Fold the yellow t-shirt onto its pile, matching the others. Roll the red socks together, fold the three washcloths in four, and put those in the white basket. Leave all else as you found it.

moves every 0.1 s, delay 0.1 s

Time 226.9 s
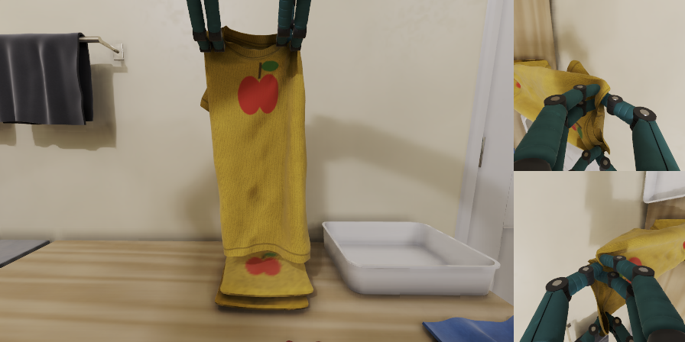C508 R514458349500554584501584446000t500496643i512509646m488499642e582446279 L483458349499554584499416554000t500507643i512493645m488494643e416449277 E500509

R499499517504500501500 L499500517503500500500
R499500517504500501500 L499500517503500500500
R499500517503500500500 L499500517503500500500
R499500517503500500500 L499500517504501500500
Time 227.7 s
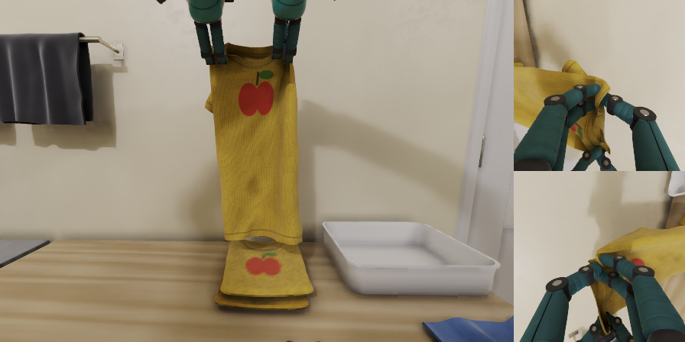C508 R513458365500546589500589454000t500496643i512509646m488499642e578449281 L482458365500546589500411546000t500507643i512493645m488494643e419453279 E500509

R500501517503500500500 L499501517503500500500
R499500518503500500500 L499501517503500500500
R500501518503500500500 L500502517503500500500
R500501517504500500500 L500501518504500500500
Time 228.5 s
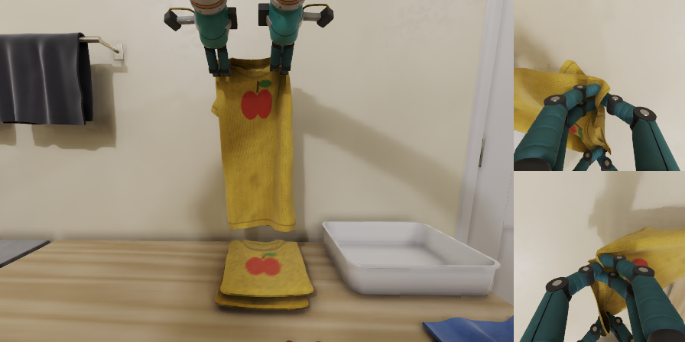C508 R513459380500538592500592462000t500496643i512509646m488499642e572453283 L482459380500538592500408538000t500507643i512493645m488494643e425456282 E500509

R501500508502500500500 L500501508502500500500
R500500506 L500501506
R500501504 L500500504501500500500
R500500502 L501500502
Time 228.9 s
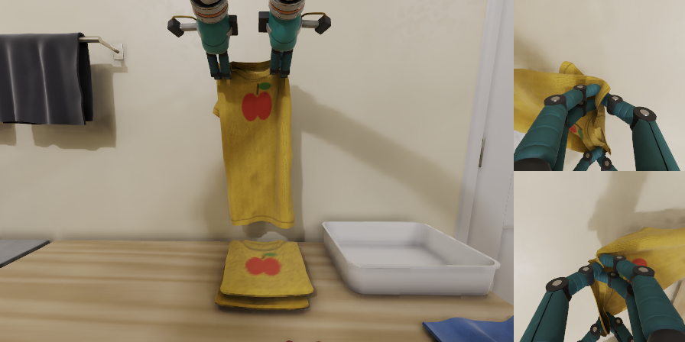C508 R513459384500537593500593463000t500496643i512509646m488499642e570454284 L482459383500537593500407537000t500507643i512493645m488494643e427457282 E500509

hold
hold
hold
hold
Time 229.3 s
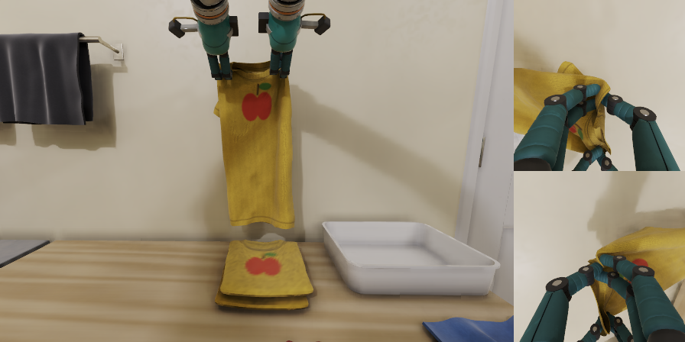C508 R513459384500536593500593464000t500496643i512509646m488499642e570454284 L482459384500536593500407536000t500507643i512493645m488494643e427457282 E500509

hold
hold
hold
hold
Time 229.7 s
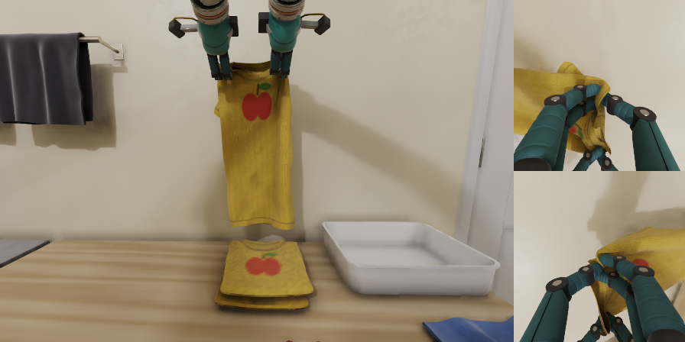C508 R513459384500536593500593464000t500496643i512509646m488499642e570454284 L482459384500536593500407536000t500507643i512493645m488494643e427457282 E500509

hold
hold
hold
hold
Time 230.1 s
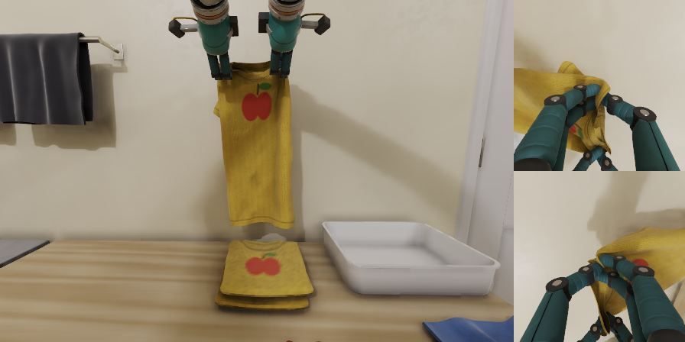C508 R513459384500536593500593464000t500496643i512509646m488499642e570454284 L482459384500536593500407536000t500507643i512493645m488494643e427457282 E500509

hold
hold
hold
hold
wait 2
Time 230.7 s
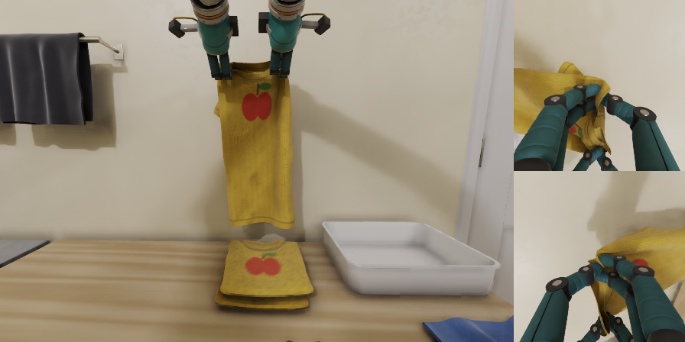C508 R513459384500536593500593464000t500496643i512509646m488499642e570454284 L482459384500536593500407536000t500507643i512493645m488494643e427457282 E500509

hold
hold
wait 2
R500500501 L500500501
R500501502
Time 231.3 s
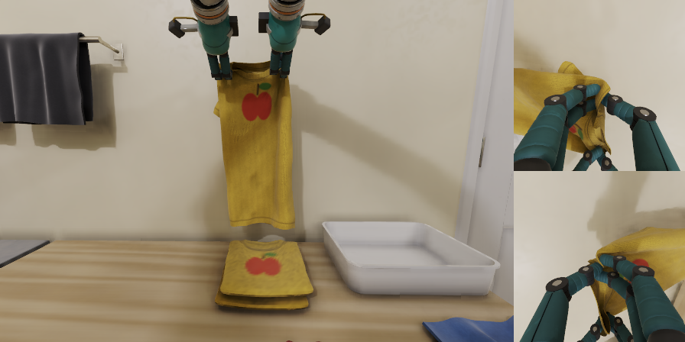C508 R513459384500536593500593464000t500496643i512509646m488499642e570454284 L482459384500536593500407536000t500507643i512493645m488494643e427457282 E500509

R500501502 L500501502
R501501502 L500501503
R501501503 L500502504
R501502505 L501502504
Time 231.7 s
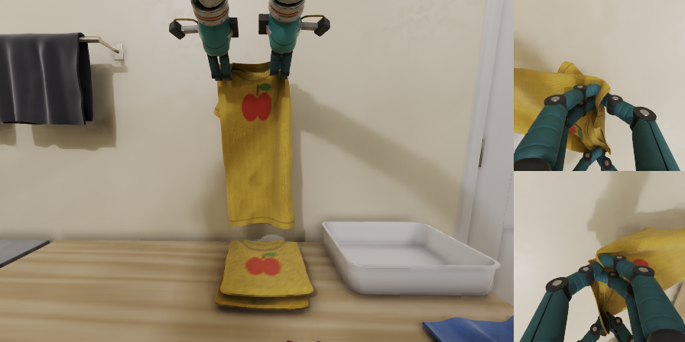C508 R513459385500536593500593464000t500496643i512509646m488499642e569454284 L482459385500536593500407536000t500507643i512493645m488494643e428457283 E500509

R501503505 L501502505
R500503505 L500503505
R500503506 L500503505
R500504505 L500504505
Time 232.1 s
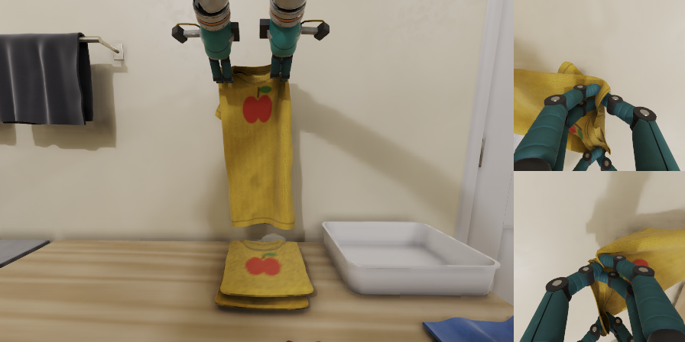C508 R513460387500536593500593464000t500496643i512509646m488499642e568455284 L483460387500536593500407536000t500507643i512493645m488494643e429458283 E500509

R501505504 L501505504
R501506503 L501507503
R501508501 L500508501
R500510500 L499509499
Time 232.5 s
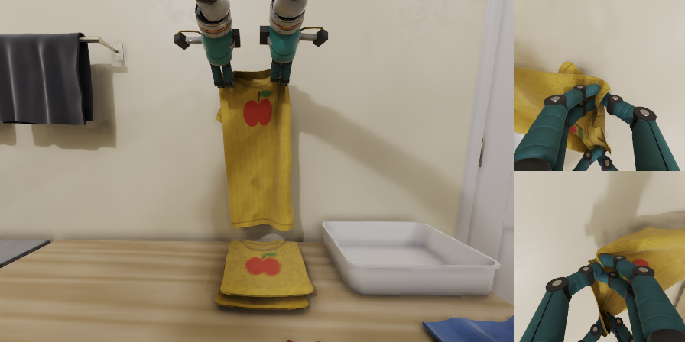C508 R513463389500536593500593464000t500496643i512509646m488499642e567457284 L483463389500536593500407536000t500507643i512493645m488494643e430460283 E500509

R500511499 L499511498
R500512498 L500513498
R501512498 L500513498
R500512497 L500512498
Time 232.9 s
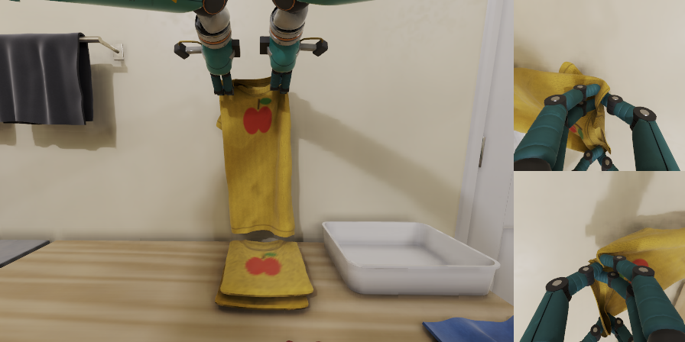C508 R513467388499536593500593464000t500496643i512509646m488499642e568459285 L483468388500536593500407536000t500507643i512493645m488494643e429462284 E500509

R500510497 L500510497
R500507497 L500507497499499500500
R500505497 L500505496
R500505496499500500500 L501504495499500500500
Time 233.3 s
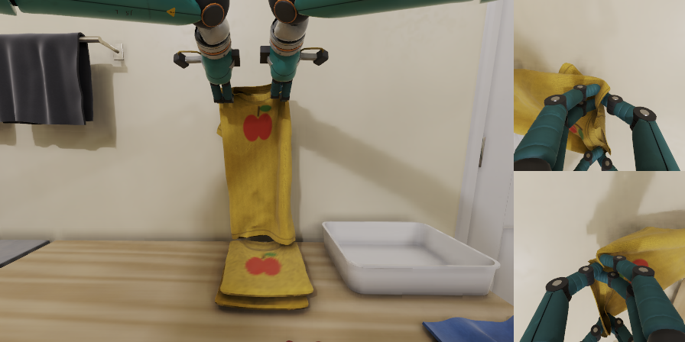C508 R513472387499536593500593464000t500496643i512509646m488499642e570461285 L483472387499537593499407537000t500507643i512493645m488494643e428464284 E500509

R500504495498500500500 L500504495498500501500
R500503494 L499503494e496496499
R500502493499500500500 L500502493499500500500
R501502492498500500500 L500502492498500500500
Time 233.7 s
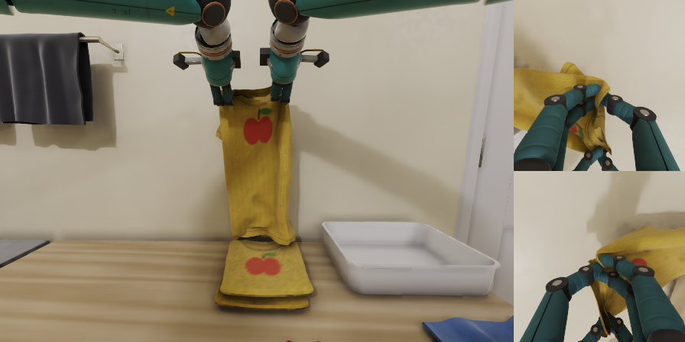C508 R513474385499538592500592462000t500496643i512509646m488499642e572462285 L483474384499538592500408538000t500507643i512493645m488494643e426463283 E500509

R500502492 L501502492
R500502492498500500500 L500501492498500500500
R500502491 L500502491
R500501491499500500500 L499501491499500500500
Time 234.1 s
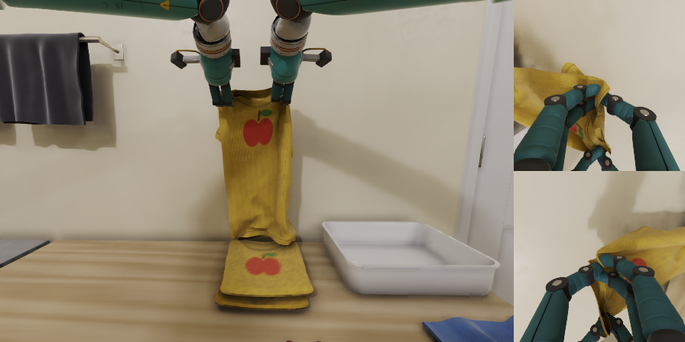C508 R513475381499540591500591460000t500496643i512509646m488499642e574461284 L483475381499541591500409541000t500507643i512493645m488494643e425463283 E500509

R500502491498500500500 L500502491498500500500
R500502491 L500502491
R500501491499500500500 L500502492498500500500
R500502491498500500500 L500502492
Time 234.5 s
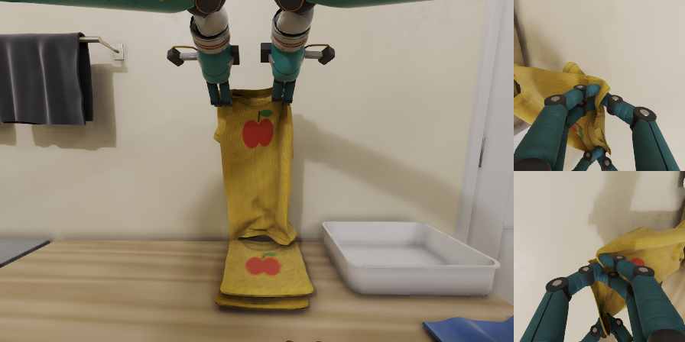C508 R514475377499542591500591458000t500496643i512509646m488499642e576461284 L483475377499543590500410543000t500507643i512493645m488494643e422463282 E500509

R500502492 L500502492499500500500
R500503493498500500500 L500503492498500500500
R500504493 L500503493
R500503493499500500500 L501503493499500500500
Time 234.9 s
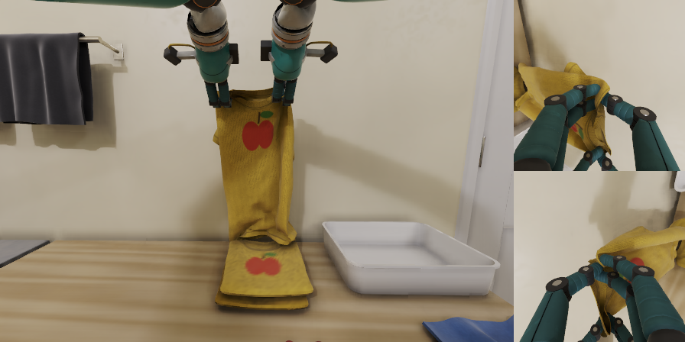C508 R514476374499544590500590456000t500496643i512509646m488499642e578461284 L483477373499545589500411545000t500507643i512493645m488494643e421463282 E500509

R500503493498500500500 L500504493498500500500
R500504493 L500503493
R500504494499500500500 L500503494499500500500
R500505494498500500500e502497499 L500504494498500500500
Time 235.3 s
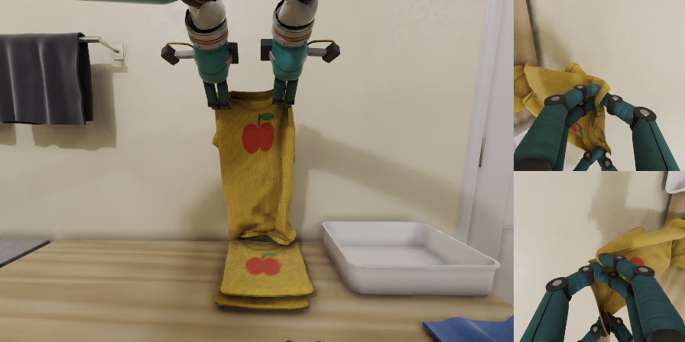C508 R513478370499546589500589454000t500496643i512509646m488499642e579461283 L483478370499547588500412547000t500507643i512493645m488494643e419463282 E500509

R500504494 L500504494
R500503494499500500500 L500504493499500500500
R500505494498500500500 L500505493498500500500
R500505494 L500505494
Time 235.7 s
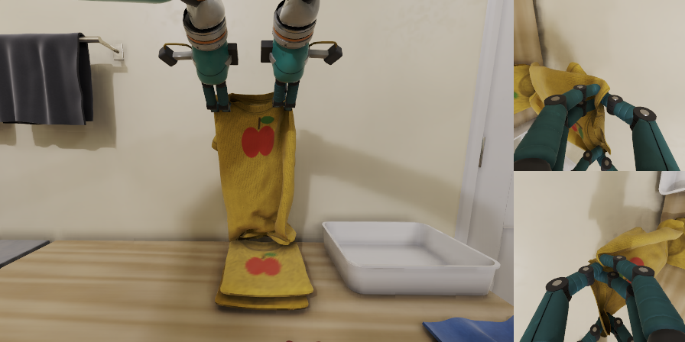C508 R514480368499548588500588452000t500496643i512509646m488499642e580461283 L483480367499549587500413549000t500507643i512493645m488494643e418464281 E500509

R500504494499500500500 L500505494499500500500
R500505493498500500500 L500505494498500500500
R500505493 L500504494
R500505494498500500500 L500505494498500500500
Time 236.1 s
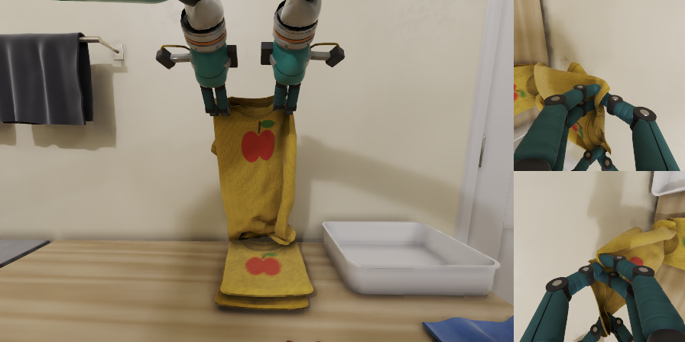C508 R514482365499550586500586450000t500496643i512509646m488499642e581461283 L483482364499551586500414551000t500507643i512493645m488494643e417464281 E500509

R500505495 L500506494
R500505494499500500500 L500505494499500500500
R500506494498500500500 L500505495499500500500
R500505494 L500505495498500500500
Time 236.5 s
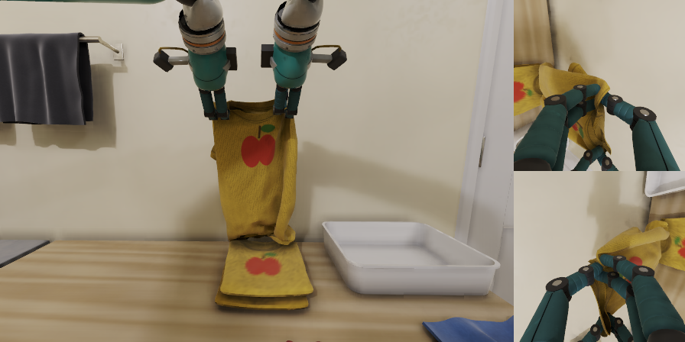C508 R514485362499552585500585448000t500496643i512509646m488499642e582462283 L483485362499553585500415553000t500507643i512493645m488494643e416465281 E500509

R500505495499500499500 L500506494498500500500
R500506495498500499500 L500506494
R500507495 L500506495499500500500
R500506495499500500500 L500506495498500500500
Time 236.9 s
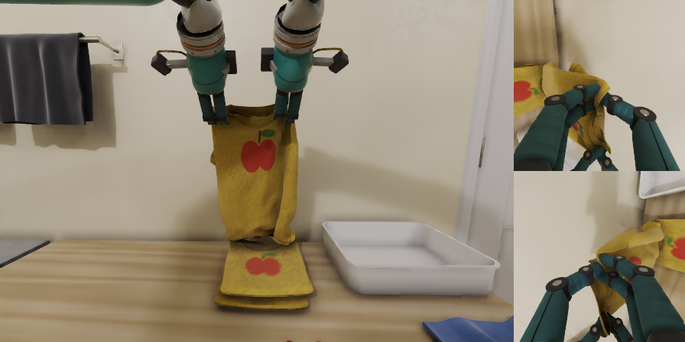C508 R514487360500554584501584446000t500496643i512509646m488499642e583463283 L483487359499554584500416554000t500507643i512493645m488494643e415466280 E500509

R500505495499500500500 L500506495
R500505496499500500500 L500505496499500500500
R500505496499500500500 L500505496499500500500m500509496
R500504496499500500500 L500504496499500500500
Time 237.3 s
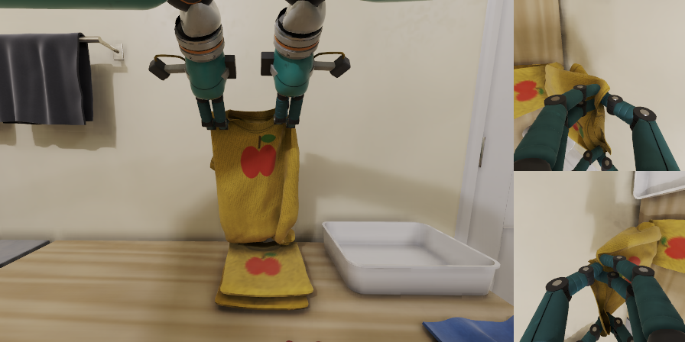C508 R514490358499556583501583444000t500496643i512509646m488499642e583464282 L483490357499556583500417556000t500507643i512493645m488494643e415467280 E500509

R500504497499500500500 L500504497499500500500
R500503498499500500500 L500503498499500500500
R500503498499500500500 L500503498499500500500
R500503498 L500502498
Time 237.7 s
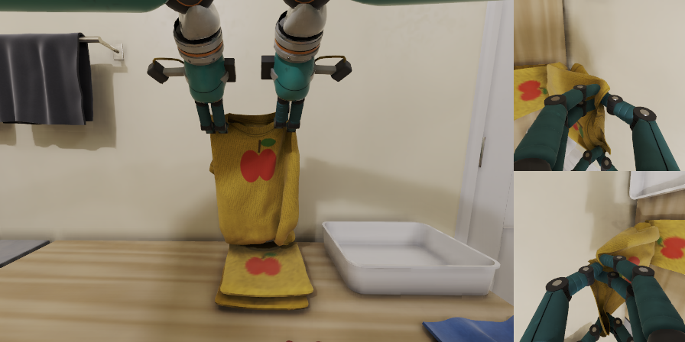C508 R514491356499557582501582443000t500496643i512509646m488499642e584464282 L483491356499557582500418557000t500507643i512493645m488494643e414468280 E500509

R500502498 L500502498
R500501499499500500500 L500502499
R500501499 L500502499499500500500
R499501499
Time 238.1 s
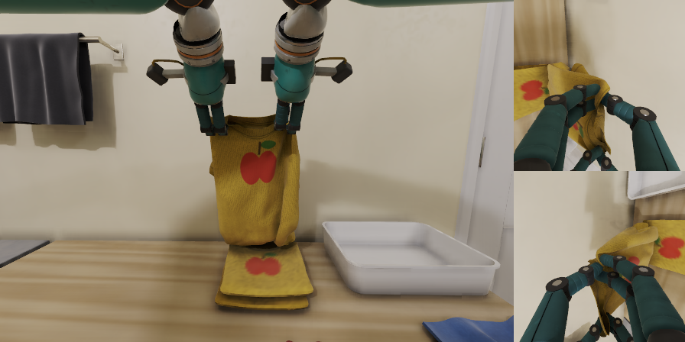C508 R514492356499558582500582442000t500496643i512509646m488499642e584464282 L483492355499558582500418558000t500507643i512493645m488494643e414468280 E500509

hold
hold
hold
hold
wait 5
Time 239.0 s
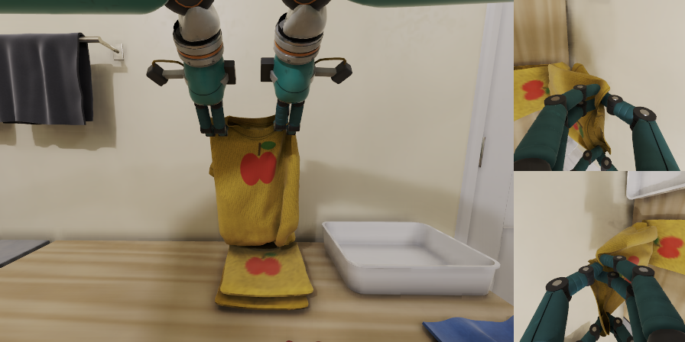C508 R513493355499558581500581442000t500496643i512509646m488499642e584465282 L483493355499558581500419558000t500507643i512493645m488494643e414468280 E500509

R501501499 L500501499
R501502498 L500502498
R501503497 L500503497
R500503497499500500500 L501503497499500500500
R501504496 L501504496
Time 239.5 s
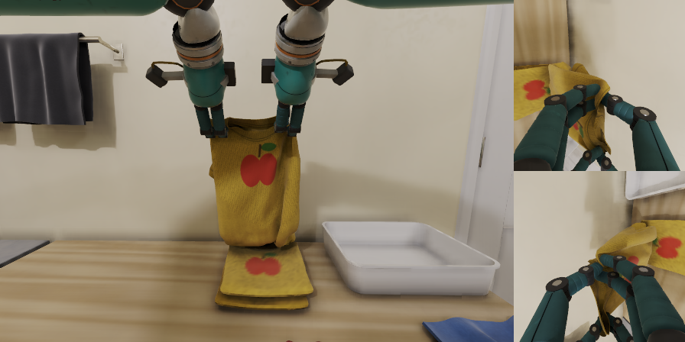C508 R514494354499558581501581442000t500496643i512509646m488499642e585465282 L483494354499559581500419559000t500507643i512493645m488494643e414469280 E500509

R501506494498500500500 L501505494499500500500
R501507493 L501507492498500500500
R501507492498500500500i500483492 L501508491498500500500
R502509491498500500500 L501509491498500500500
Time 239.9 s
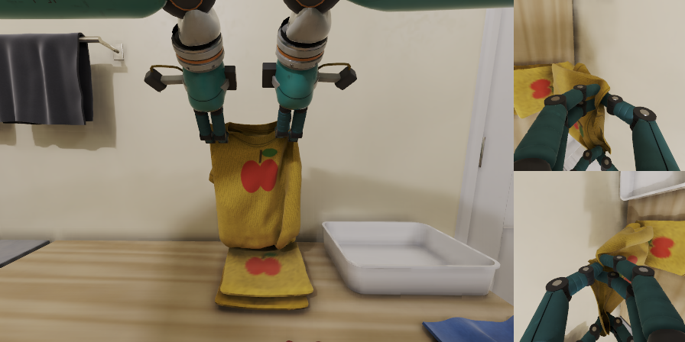C508 R514496352499560580500580440000t500496643i512509646m488499642e585466282 L484496351500561580500420561000t500507643i512493645m488494644e414469280 E500509

R501510490498500500500 L501510490498500500500e499500500
R501510489498500500500 L502510489497500500500
R501510489497500500500 L501510489497500500500
R502510489497500500500 L501510489498500500500
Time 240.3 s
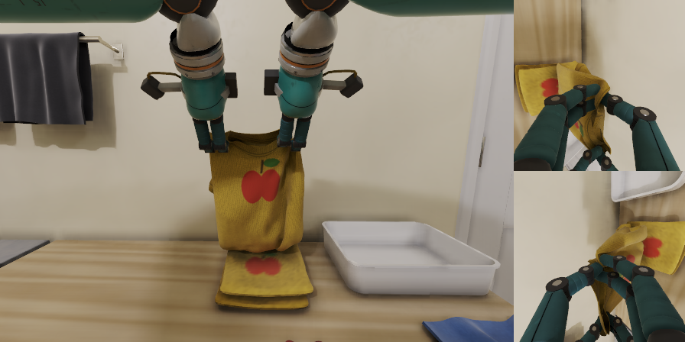C508 R515500347499563578500578437000t500496643i512509646m488499642e587467282 L484500347499563577500423563000t500507643i512493645m488494644e413470280 E500509

R501510489497500500500 L501511490498500500500
R501510490 L501511490497500500500
R501511489498500500500 L501510489497500500500
R501511489497500500500 L502510489498500500500
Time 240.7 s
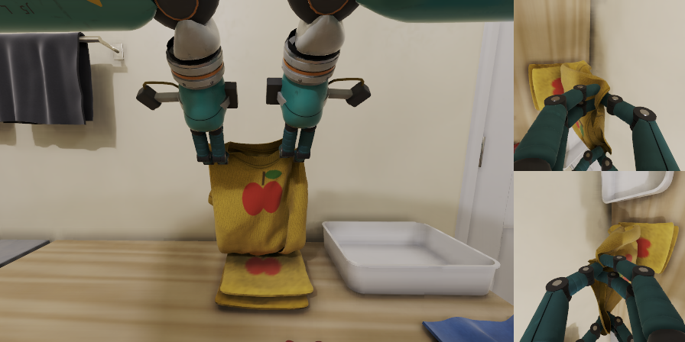C508 R515505342499565576500576435000t500496643i512509646m488499642e588469281 L485505342500566575500425566000t500507643i512493645m488494644e412472280 E500509

R501510489497500500500 L502510489498500500500
R501510489497501500500 L501510489497500500500
R500510489497500499500 L500510489497500500500
R500510489498500499500 L500510489498500500500
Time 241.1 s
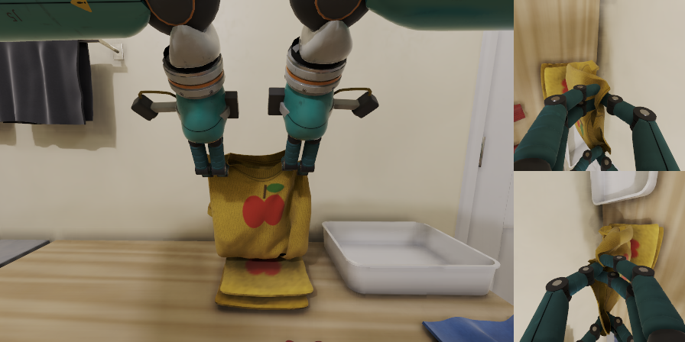C508 R516510337499569573500573431000t500496643i512509646m488499642e589471281 L485510337500569573500427569000t500507643i512493645m488494644e412474280 E500509

R500510490498500500500 L500510489498500500500
R500510489497500500500 L501510489497500500500
R501510489497500500500 L501510490497500500500
R500510489498500500500 L500510489497500500500
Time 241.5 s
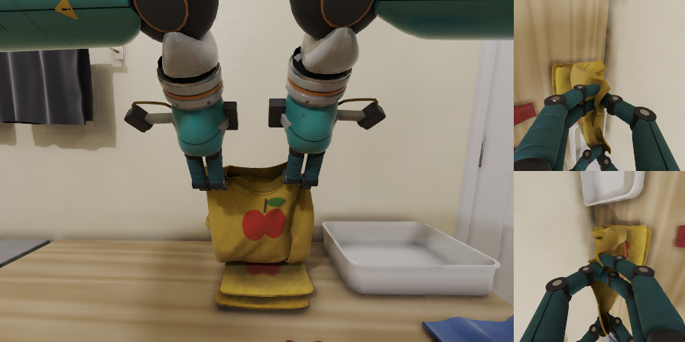C508 R516514332500571570501570429000t500496643i512509646m488499642e590473281 L485514332500571570499430571000t500507643i512493645m488494644e411476279 E500509

R500510490498500500500 L500511489
R500510489497500500500 L500510489498500500500
R500510489497500500500 L501510489497500500500
R500510489497500500500 L500510489497500500500
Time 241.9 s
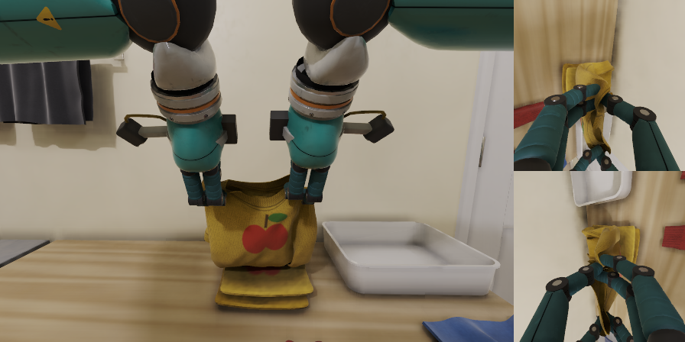C508 R516519327500574567501567426000t500496643i512509646m488499642e591475281 L485519327500574568499432574000t500507643i512493645m488494644e411479279 E500509

R500510489497500500500 L500510489497500500500
R500510489498500500500 L500510489497500500500
R500510489498500500500 L500510489
R500510489497500500500 L500510489498500500500
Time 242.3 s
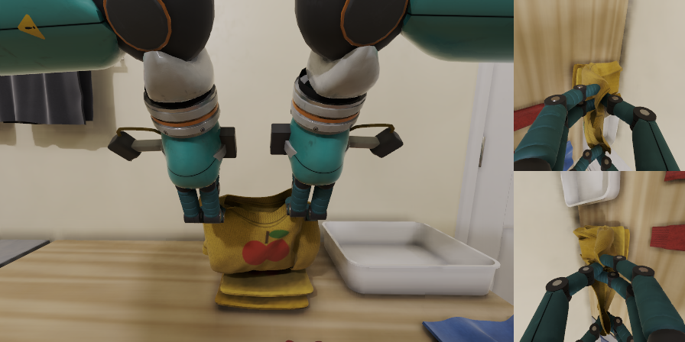C508 R516523322499576565500565424000t500496643i512509646m488499642e591477281 L485523322500576564499436576000t500507643i512493645m488494644e411481279 E500509

R500510489497500500500 L500509490497500500500e500501500
R500510489497500500500 L500509490497500500500e500501500
R500510489 L500509489498500500500e500504499
R500509490498500500500 L500509490498500500500
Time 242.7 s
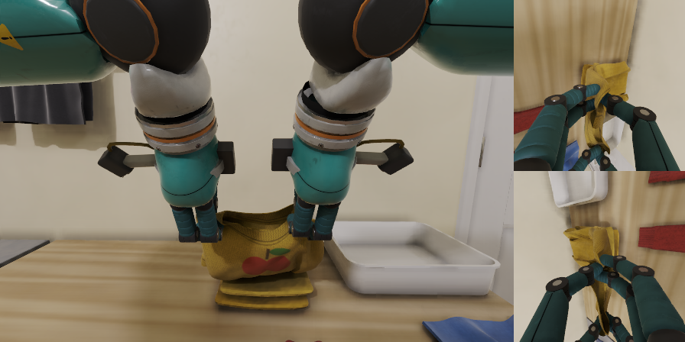C508 R516527317499579562500562421000t500496643i512509646m488499642e591479280 L485527317500579562499438579000t500507643i512493645m488494644e411482279 E500509

R499508491498500500500 L499508491498500500500
R499507492498500500500 L499508492498500500500
R500505494498500500500 L500506494498500500500
R500504495 L500504495
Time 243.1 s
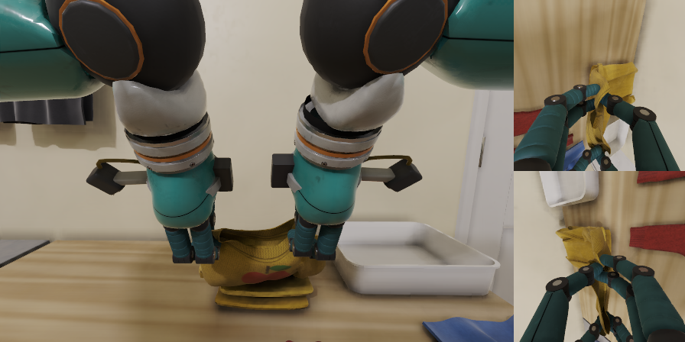C508 R516531313499580559500559420000t500496643i512509646m488499642e591481280 L485531313500580559499441580000t500507643i512493645m488494644e410485278 E500509

R500504496 L500503496
R500503497499500500500 L500503497499500500500
R500502498 L500502498
hold
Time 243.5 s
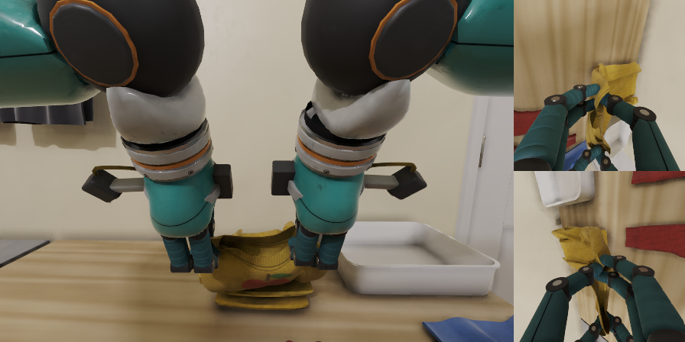C508 R516532312499581558500558419000t500496643i512509646m488499642e591482280 L485532312500581558499442581000t500507643i512493645m488494644e410486278 E500509

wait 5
R501499501 L500499501
R501497502 L501497502501500500500
R502494503501500500500 L502494504
R503492505502500499500 L503493505501500500500
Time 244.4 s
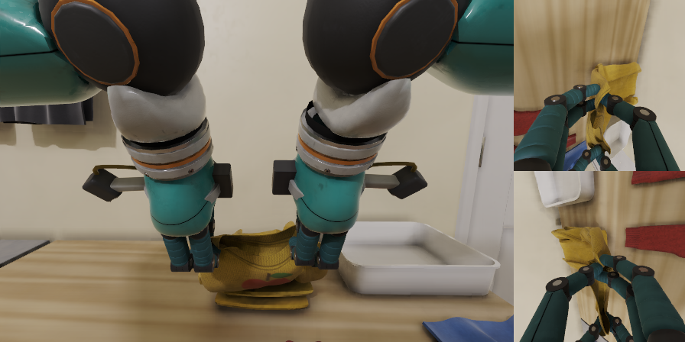C508 R516532312499581558500558419000t500496643i512509646m488499642e591481280 L486532312500581559499441581000t500507643i512493645m488494644e411485278 E500509

R504491507502500499500 L504491507502500501500
R504490508502500500500 L504490508502500501500
R503490509502500500500 L503490509502500500500
R503491510502500500500 L502491510502500500500
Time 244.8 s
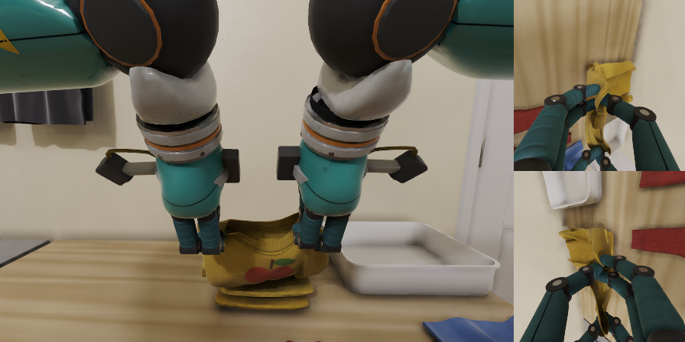C508 R517528315500580560501560420000t500496643i512509646m488499642e592480280 L487528315499580561500439580000t500507643i512493645m488494644e412483279 E500509

R502492511502500500500 L501492511503500500500
R501493511502500500500 L502493511
R501494511502500500500 L501494512502500500500
R501494512502500500500 L501494512502500500500
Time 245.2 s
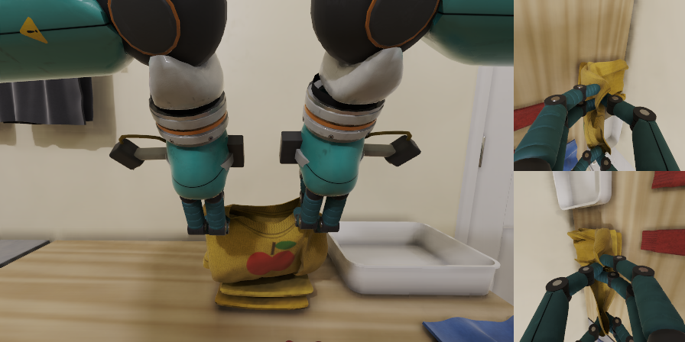C508 R518525320500578563501563422000t500496643i512509646m488499642e593478280 L488525320499578563500437578000t500507643i512493645m488494644e413482280 E500509

R501494513502500500500 L500495513502500500500
R500494514502500500500 L500495514502500500500
R500495514502500500500 L500495515502500500500
R500495514502500500500 L501495514502500500500
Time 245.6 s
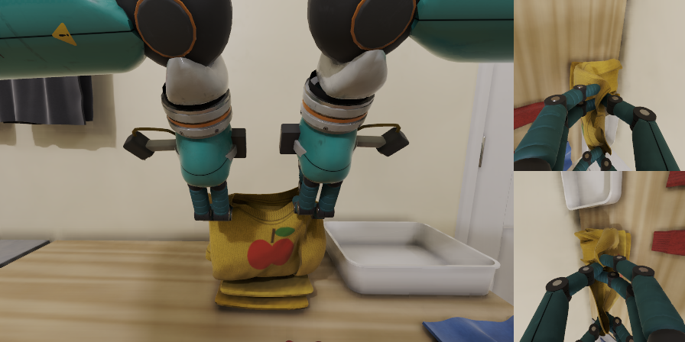C508 R519522326500576565501565424000t500496643i512509646m488499642e593476280 L488522326499576565500435576000t500507643i512493645m488494644e414481280 E500509

R500496515502500500500 L500496515502500500500
R500497515502500500500 L499497515
R499498514 L499498514502500499500
R499499512501500500500 L499498512
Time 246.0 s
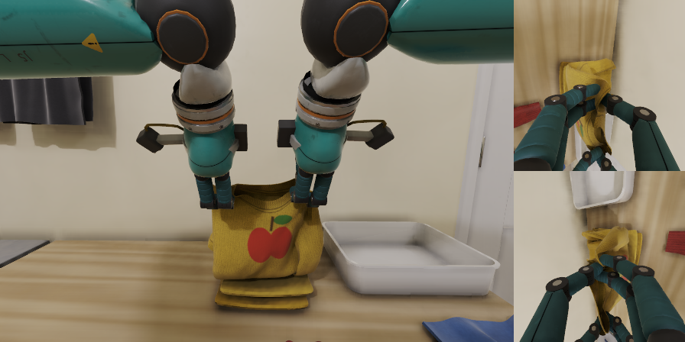C508 R519520333500574567501567426000t500496643i512509646m488499642e592475280 L488520333499574567500433574000t500507643i512493645m488494644e414480280 E500509

R499499508 L499499508501500500500
R500500505501500500500 L499500505
hold
R500500501
